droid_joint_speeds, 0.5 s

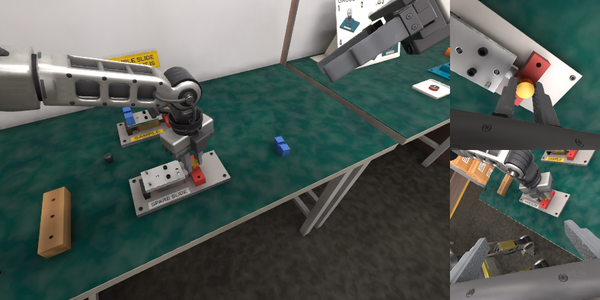R joints 65 60 -31 111 -60 89 -2, 386 -179 1152, 6 74 -67, 84 -40 -36, 110. L joints 94 14 -112 83 -83 70 108, 470 39 873, 0 0 -100, 66 -75 0, 23. Torso joints 411. Base. Camera 119 -8 1284, 68 -7 -73, -10 -100 0

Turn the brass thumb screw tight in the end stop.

[-0.02, 0.01, 0.00, 0.01, 0.00, -0.01, -0.01, 0.00, -0.05, 0.02, 0.06, 0.00, -0.06, 0.03, -2.13, 1.00, 0.005, 0.000, 0.000, 0.000]
